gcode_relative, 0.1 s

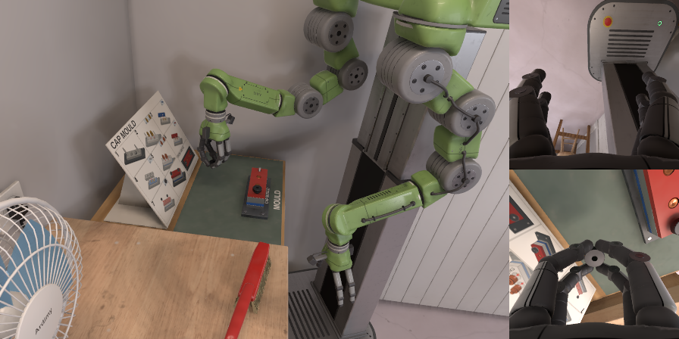R 417 -152 936, 0 0 -100, -67 74 0, 2, tips 19 -8 146, 18 9 146, -18 10 146, -18 -9 146. L 98 190 695, -17 0 -99, 0 -100 0, 126, tips 18 74 147, 18 -74 147, -18 -74 147, -18 74 147. Base. Camera 607 797 1520, -28 -80 -53, -96 27 10

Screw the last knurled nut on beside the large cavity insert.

T1 G91 G1 X0.1 Y-0.3 Z-0.2 A0.0 B0.0 C0.0 S0.0
